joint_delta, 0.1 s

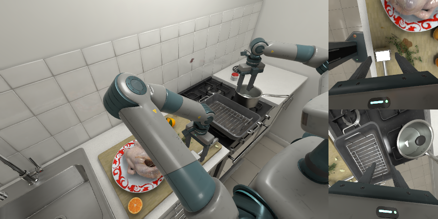R joints 128 61 -111 108 -69 97 -113, 520 -388 229, -1 0 -100, -38 -93 0, 56. L joints 128 17 -122 134 -70 58 19, 391 80 95, -1 8 -100, 98 17 0, 88. Torso joints 696. Base. Camera 79 406 788, 66 -35 -67, -50 -86 -4

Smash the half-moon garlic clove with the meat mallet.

R500500500501500500501500 L480486478507458478529500 B500500500
